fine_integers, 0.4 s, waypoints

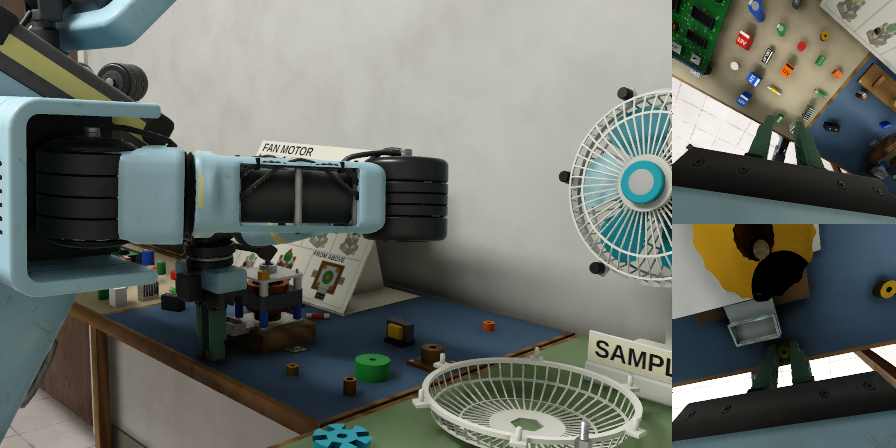R 320 -78 14, 0 0 -100, 0 -100 0, 16. L 403 332 172, 0 0 -100, 35 -94 0, 29. Base. Camera -249 -971 371, 66 73 -17, 75 -66 1
32006,-7791,1372,31396,18,36,1617,40307,33189,17150,-30907,-5502,57,2865,0,0,0

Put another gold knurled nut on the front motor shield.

32009,-7797,2684,31403,16,42,9,40308,33190,17148,-30906,-5503,57,2865,7,3,0
